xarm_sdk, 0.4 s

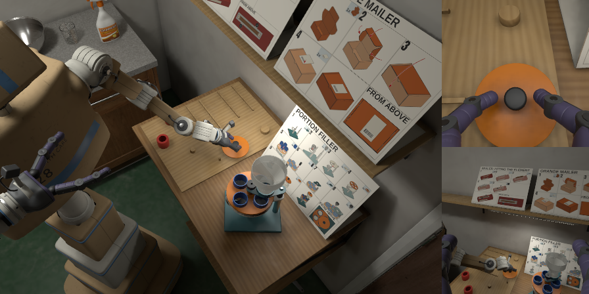R 284 -25 669, 18 98 -7, 98 -18 1, 126, tips 0 -74 146, 0 74 147. L 376 557 55, 32 55 -77, 87 -50 0, 39, tips 0 29 146, 0 -27 147. Base. Camera 734 -254 1289, -27 51 -82, 89 46 0
right.set_servo_cartesian([283.8, -24.6, 668.8, 171.0, -85.8, 88.8])
right.set_gripper_position(850)
right.move_thumb(0.0, -74.4, 146.1)
right.move_index(0.0, 73.6, 146.7)
left.set_servo_cartesian([376.4, 556.7, 55.4, 179.9, -39.8, 60.2])
left.set_gripper_position(266)
left.move_thumb(0.0, 28.6, 146.2)
left.move_index(0.0, -27.4, 146.7)
base.move(0.0, 0.0, 0.0)

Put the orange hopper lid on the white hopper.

right.set_servo_cartesian([283.8, -24.7, 668.8, 170.7, -85.9, 89.1])
left.set_servo_cartesian([376.1, 555.9, 43.0, 179.8, -39.8, 60.2])
left.set_gripper_position(268)
left.move_thumb(0.0, 28.4, 146.4)
left.move_index(0.0, -27.5, 147.0)
base.move(0.1, 0.0, 0.0)
